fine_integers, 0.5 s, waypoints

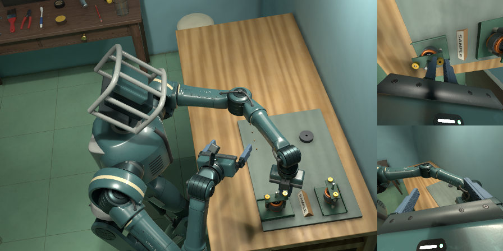R 384 -49 432, 22 94 -25, 96 -17 21, 110. L 555 23 117, -1 0 -100, 100 -8 -1, 17. Base. Camera 596 -992 1635, -22 63 -75, 97 23 -10
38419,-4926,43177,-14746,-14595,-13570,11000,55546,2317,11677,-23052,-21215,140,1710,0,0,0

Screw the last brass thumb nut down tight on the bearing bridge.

38454,-4951,43163,-14746,-14591,-13569,11000,55637,2337,11677,-29946,-9282,131,1001,0,3,1
